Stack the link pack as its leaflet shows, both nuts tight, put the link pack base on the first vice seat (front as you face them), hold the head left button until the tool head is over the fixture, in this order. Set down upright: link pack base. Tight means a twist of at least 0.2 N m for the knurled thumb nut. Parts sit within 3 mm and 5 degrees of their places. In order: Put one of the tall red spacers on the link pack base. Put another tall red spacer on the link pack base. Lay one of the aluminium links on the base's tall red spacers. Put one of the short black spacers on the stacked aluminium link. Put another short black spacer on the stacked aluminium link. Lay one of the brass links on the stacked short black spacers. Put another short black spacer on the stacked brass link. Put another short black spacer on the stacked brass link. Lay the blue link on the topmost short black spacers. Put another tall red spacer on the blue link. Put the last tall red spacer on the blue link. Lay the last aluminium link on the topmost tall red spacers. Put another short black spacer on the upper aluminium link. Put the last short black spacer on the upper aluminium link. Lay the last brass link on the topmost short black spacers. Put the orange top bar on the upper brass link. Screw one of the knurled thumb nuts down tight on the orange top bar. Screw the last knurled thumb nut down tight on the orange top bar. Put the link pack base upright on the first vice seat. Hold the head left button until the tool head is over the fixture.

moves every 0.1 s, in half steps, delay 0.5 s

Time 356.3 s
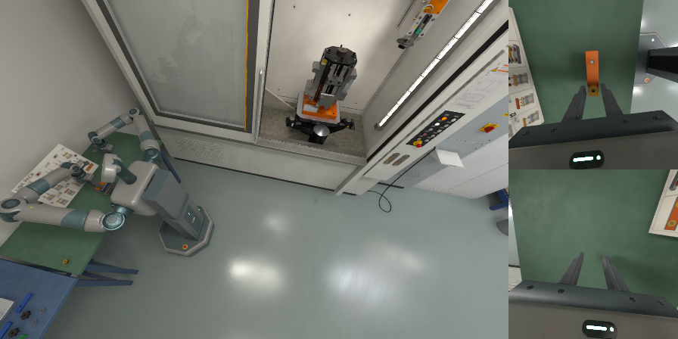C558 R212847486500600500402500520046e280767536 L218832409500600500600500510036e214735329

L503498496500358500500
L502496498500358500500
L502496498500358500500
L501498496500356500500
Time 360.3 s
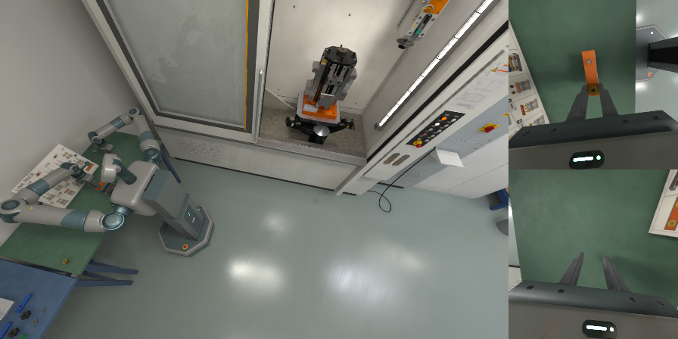C558 R212847486500600500402500520046e280767536 L217832408499600500592501461026e212740327

L504500499500644500500
L504500499500644500500
L504500499500642500500e492532500
L504500499500642500500
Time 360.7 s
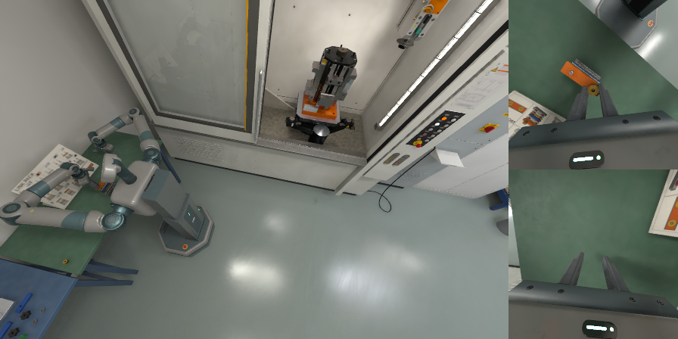C558 R212847486500600500402500520046e280767536 L217832408499600500538500407026e210745326

L505500497500644500500
L505500497500636500500
L505500497500600500500
L505500497500558500500e498510502
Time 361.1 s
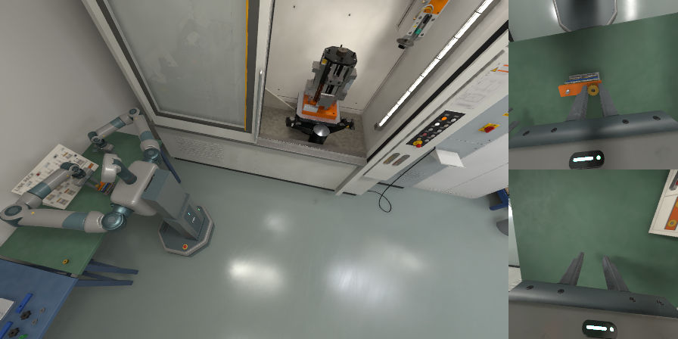C558 R212847486500600500402500520046e280767536 L217833408500600500461500408026e208750325

hold
hold
hold
hold
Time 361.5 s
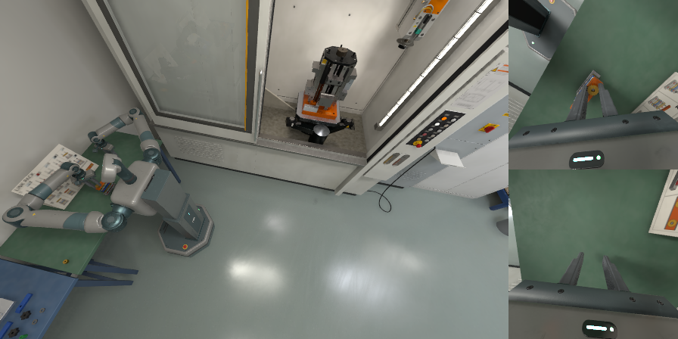C558 R212847486500600500402500520046e280767536 L217833409499600500410500457026e207755325

L503500496500500498510
hold
L500498498500492498500
L500498498500456500500
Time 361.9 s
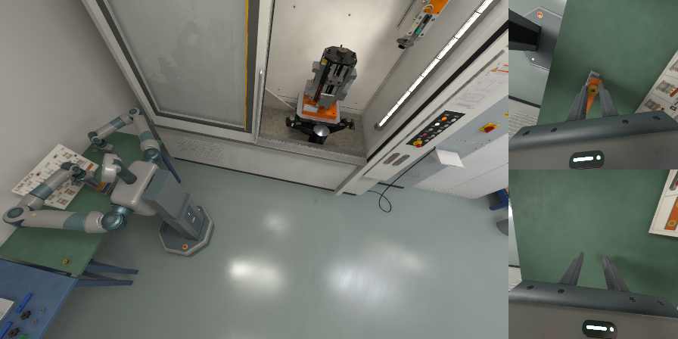C558 R212847486500600500402500520046e280767536 L217833409499600500406499467026e207754325

L502498498500414500500
L502498498500380500500e505480505
L502498498500366500500
L500496498500360500500
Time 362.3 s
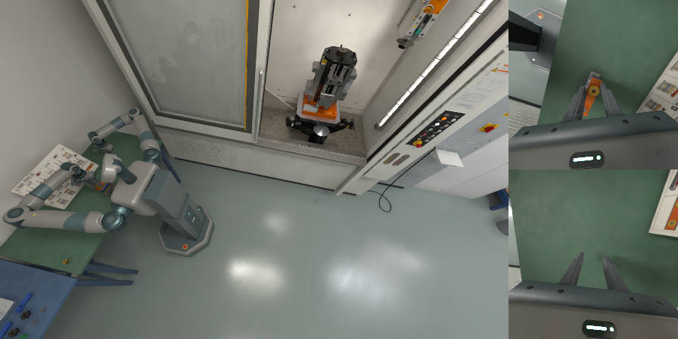C558 R212847486500600500402500520046e280767536 L217833408500600500406500467036e207755324

L502498498500358500500e507474507
L502498498500356500500
L503498496500356500500
L503498496502358500500e509472506
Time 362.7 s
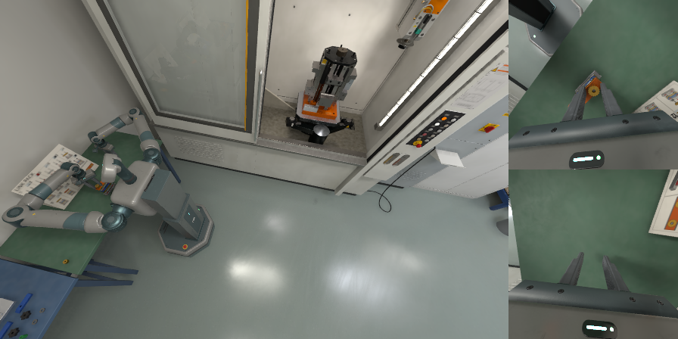C558 R212847486500600500402500520046e280767536 L217833408500600500436500423036e208752325

L501498496502358500500
L502498498502358500500
L502498498500356500500e510470510
L502498498500356500500
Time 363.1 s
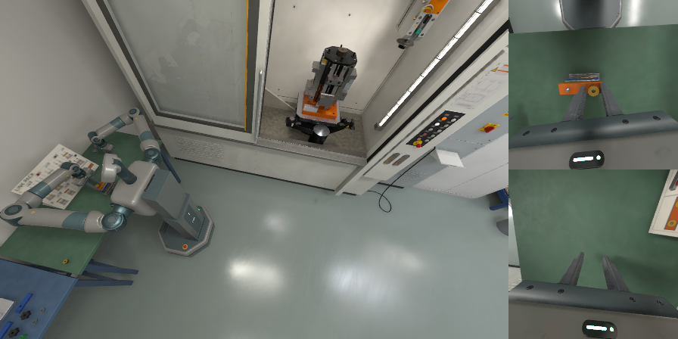C558 R212847486500600500402500520046e280767536 L217833409500600500510500400036e209747326

L500498498500356500500e514462513
L501498496500358500500
L501498496500358500500
L503498496500358500500e518460514
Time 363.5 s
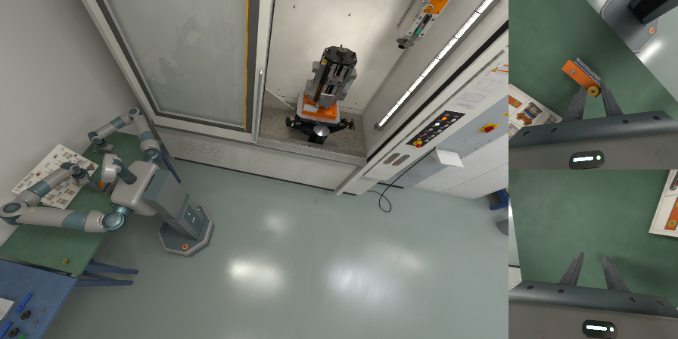C558 R212847486500600500402500520046e280767536 L218833409500600500577500436036e211742327

L502498498502356500500
L502498498502356500500
L500498498500356500500e524456521
L500498498500358500500
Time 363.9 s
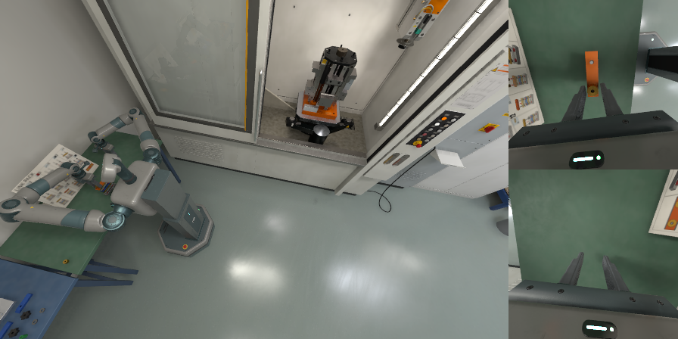C558 R212847486500600500402500520046e280767536 L217833408500600500600500509036e213736329

L500496498500358500500
L500496498500358500500
L503498496500356500500
L503498496500356500500
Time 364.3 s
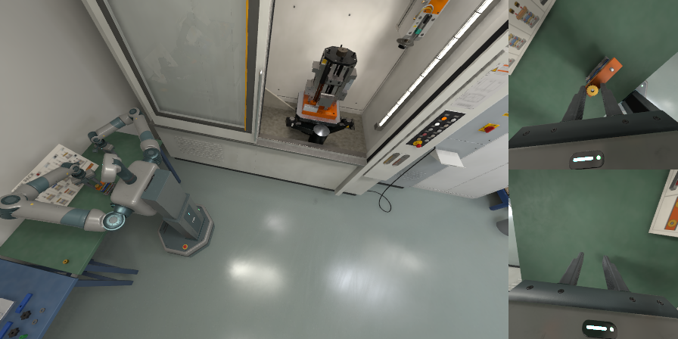C558 R212847486500600500402500520046e280767536 L218833408500600500564500577036e217729331

L500498498500358500500e541450543
L500498498500358500500
L500498498500364500500
L500496498500400500500
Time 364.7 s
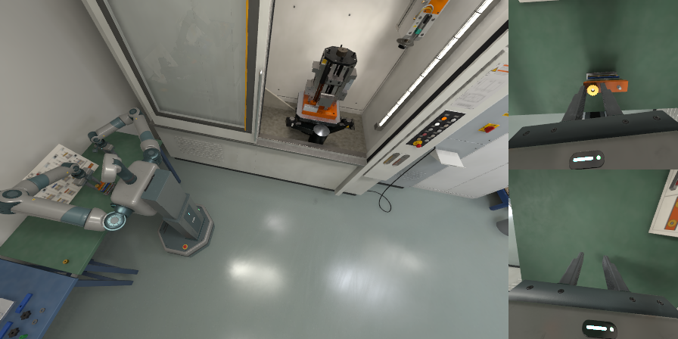C558 R212847486500600500402500520046e280767536 L217833409500600500491500600036e221721335

hold
L501498496500476500500
hold
hold
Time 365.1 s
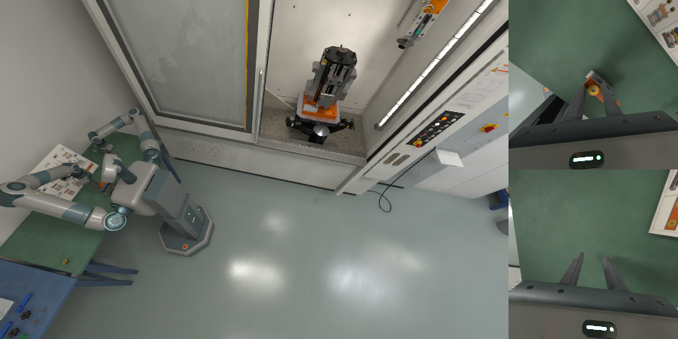C558 R212847486500600500402500520046e280767536 L217833409500600500423500564036e228713342

hold
L502498498500500502478
hold
hold
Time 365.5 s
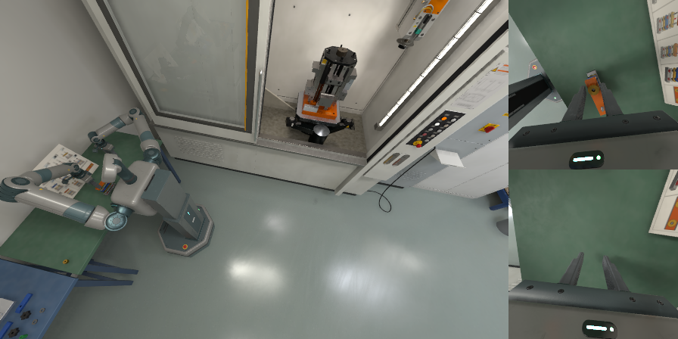C558 R212847486500600500402500520046e280767536 L217833408500600500410500543036e231710344

L502498498500500500500
L502498498500508500500
L503498496500544500500
L503500496500588500500
L503500496500620500500
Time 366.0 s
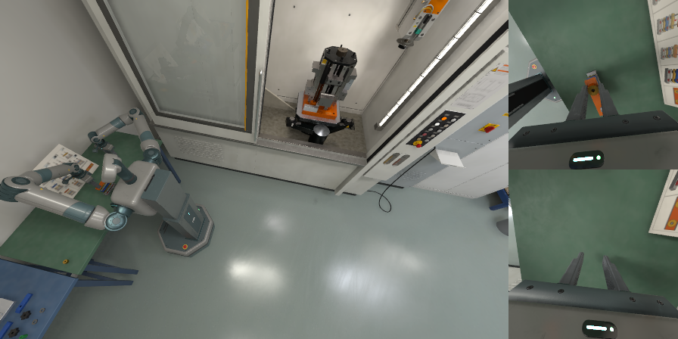C558 R212847486500600500402500520046e280767536 L217833408500600500410500543026e231710344

L502500498500636500500
L502500498500640500500
L502500498500642500500
L502502498502644500500
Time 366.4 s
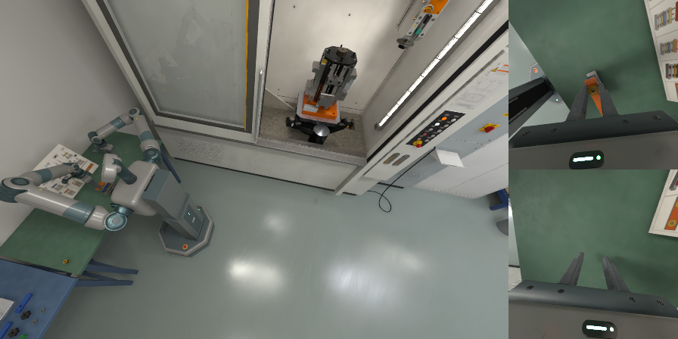C558 R212847486500600500402500520046e280767536 L217833408500600500420500559026e229712343

L502502498502644498500
L502502498500644498500e465558473
L502502498500644498500
L504502499500644498500
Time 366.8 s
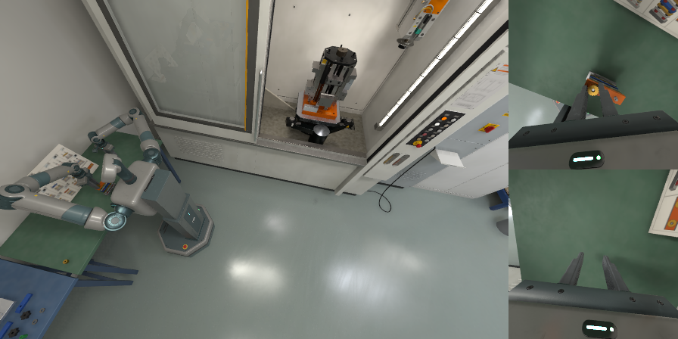C558 R212847486500600500402500520046e280767536 L217833408500600499482501598026e222720336

L504504499500644498500e473554482
L504504499500644498500
L504504499500644498500
L504504499500644498500e480548488
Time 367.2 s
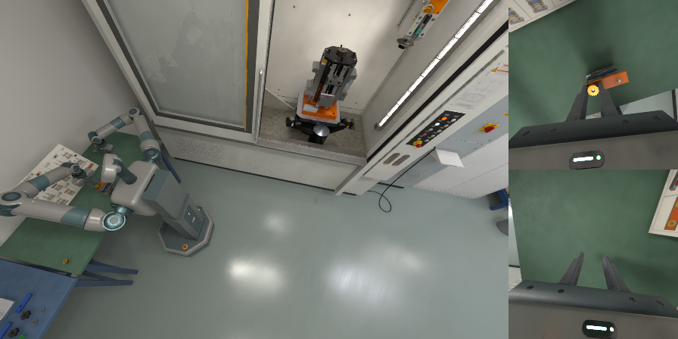C558 R212847486500600500402500520046e280767536 L217833408499600500557501582026e217728332

L504506499500646498500
L504506499500646500500
L504506499500646500500e483546493
L504506499500644500500
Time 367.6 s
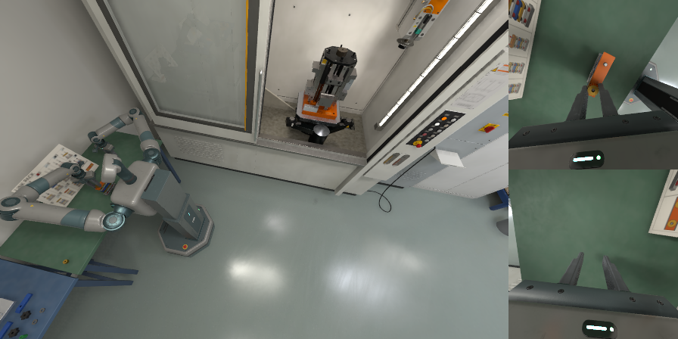C558 R212847486500600500402500520046e280767536 L217833408499600500599501517026e214736329

L504506499500644500500
L504508499498644500500e487540495
L504508499498646500500e489534502
L504508499498646500500
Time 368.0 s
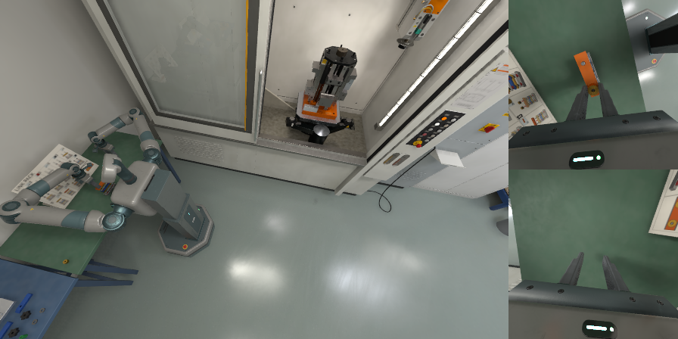C558 R212847486500600500402500520046e280767536 L217833408499600500581501442026e211742327

L504508499500646500500
L504508499500646498500
L505510497500646498500e492536500
L504510499500646500500
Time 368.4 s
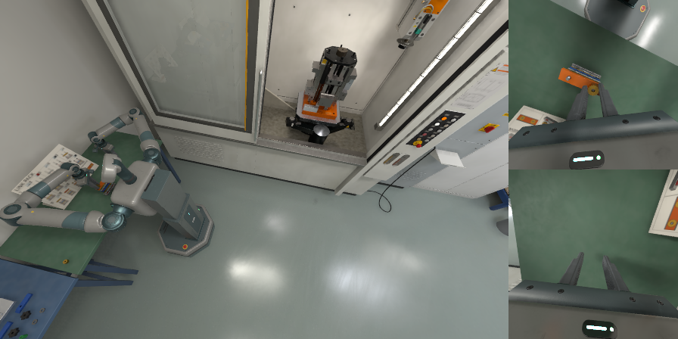C558 R212847486500600500402500520046e280767536 L217833408499600500516500401026e209747326

L504508499500636500500
L504508499500600500500
L504508499500558500500
hold
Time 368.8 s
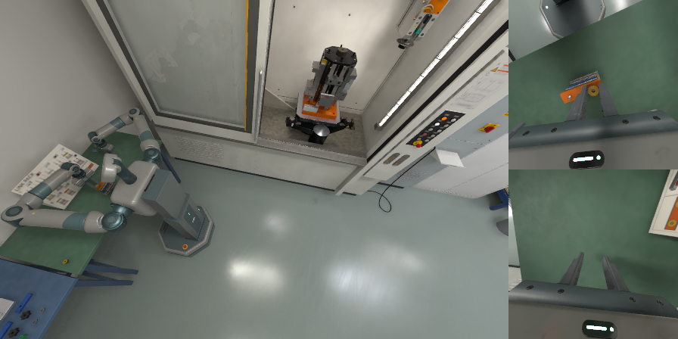C558 R212847486500600500402500520046e280767536 L217833408500600500440500420025e208752325

L504508499500512500500
hold
hold
hold
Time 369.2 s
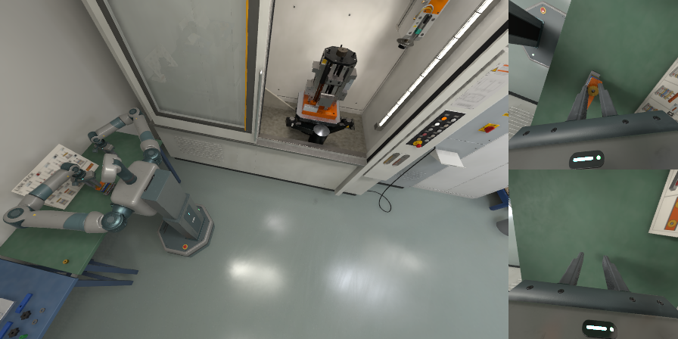C558 R212847486500600500402500520046e280767536 L217833408500600500406500466024e207755324

hold
hold
hold
hold
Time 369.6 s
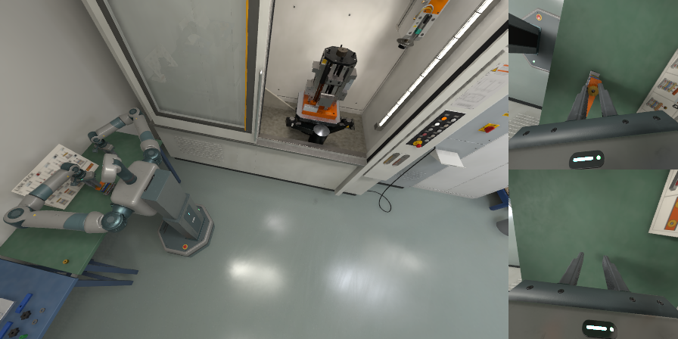C558 R212847486500600500402500520046e280767536 L217833408500600500404500471024e207755324

hold
hold
L504508499500538500500
L504508499500568500500
L504508499500568500500e497514504
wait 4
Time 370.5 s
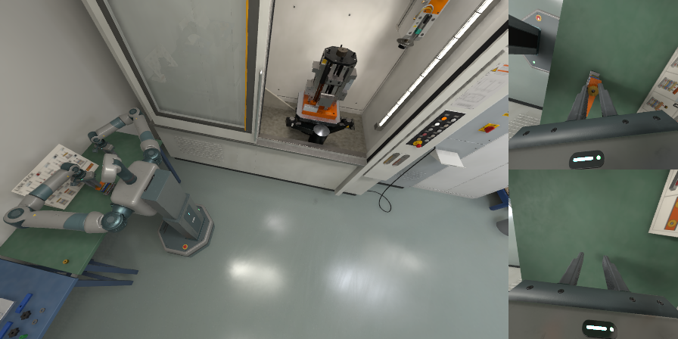C558 R212847486500600500402500520046e280767536 L217833408500600500402500479024e207756324

hold
L504508499500504500519
hold
hold
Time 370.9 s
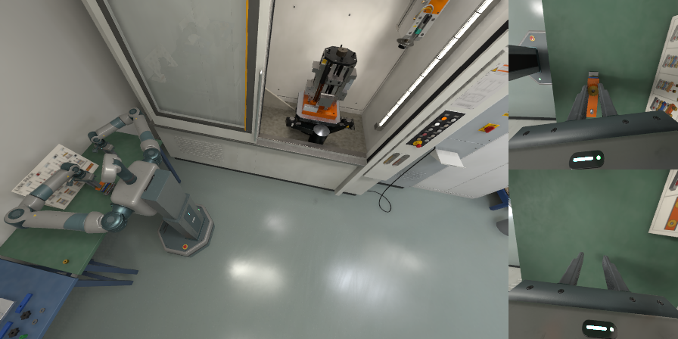C558 R212847486500600500402500520046e280767536 L217833408500600500400500502024e207756324

hold
hold
hold
hold
